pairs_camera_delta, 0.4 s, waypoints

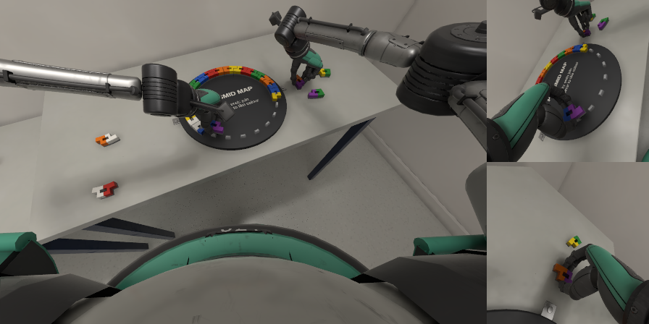R 203 -298 630, -1 44 90, 91 -37 19, 25, tips 15 27 124, 23 66 126, 7 66 125, -10 42 56, -22 41 51. L -83 -105 488, -1 45 89, -33 84 -43, 25, tips 15 -27 124, 24 -66 125, 7 -67 125, -10 -43 56, -22 -42 51. Base. Head -2 58. Camera 449, 0 -45 -90

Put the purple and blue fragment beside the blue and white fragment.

R: position x=+0 y=+0 z=+0 grip=-15 thumb thumb_x=+2 thumb_y=+22 thumb_z=-7 index index_x=-1 index_y=-11 index_z=-3 middle middle_x=-1 middle_y=-11 middle_z=-4 ring ring_x=+0 ring_y=+0 ring_z=+1 little little_x=+0 little_y=+0 little_z=+0 | L: position x=-1 y=+3 z=+6 rotation rx=+0.5 ry=+0.0 rz=+0.0 grip=-15 thumb thumb_x=+2 thumb_y=-21 thumb_z=-6 index index_x=-1 index_y=+12 index_z=-3 middle middle_x=-1 middle_y=+9 middle_z=-3 ring ring_x=+0 ring_y=+0 ring_z=+0 little little_x=+0 little_y=+0 little_z=+1 | base forward=+0 left=+0 turn_left=+0.0
